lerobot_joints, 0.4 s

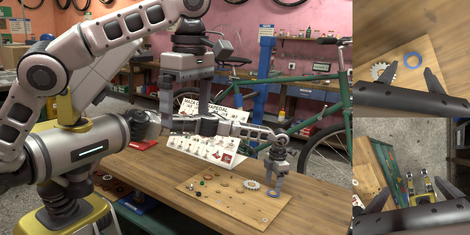R joints 150 -12 -132 39 -16 112 -138, 403 27 497, 0 0 -100, 0 -100 0, 110. L joints 68 69 -71 40 -94 84 20, 406 653 56, 0 -1 -100, 76 -64 0, 64. Torso joints 406. Base. Camera 716 -407 661, -59 75 -31, 78 62 3
{"right_j1.pos": 150.0, "right_j2.pos": -12.4, "right_j3.pos": -131.8, "right_j4.pos": 38.5, "right_j5.pos": -15.6, "right_j6.pos": 111.5, "right_j7.pos": -138.1, "right_grip.pos": 100, "left_j1.pos": 68.3, "left_j2.pos": 68.8, "left_j3.pos": -70.7, "left_j4.pos": 39.5, "left_j5.pos": -93.8, "left_j6.pos": 83.7, "left_j7.pos": 19.5, "left_grip.pos": 58, "t1.pos": 405.7, "forward.pos": 0.0, "left.pos": 0.0, "turn_left.pos": 0.0}

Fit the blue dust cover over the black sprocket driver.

{"right_j1.pos": 150.0, "right_j2.pos": -12.4, "right_j3.pos": -131.8, "right_j4.pos": 38.5, "right_j5.pos": -15.6, "right_j6.pos": 111.6, "right_j7.pos": -138.1, "right_grip.pos": 100, "left_j1.pos": 68.6, "left_j2.pos": 66.3, "left_j3.pos": -70.8, "left_j4.pos": 35.3, "left_j5.pos": -94.3, "left_j6.pos": 82.7, "left_j7.pos": 17.8, "left_grip.pos": 58, "t1.pos": 405.8, "forward.pos": 0.0, "left.pos": 0.0, "turn_left.pos": 0.0}
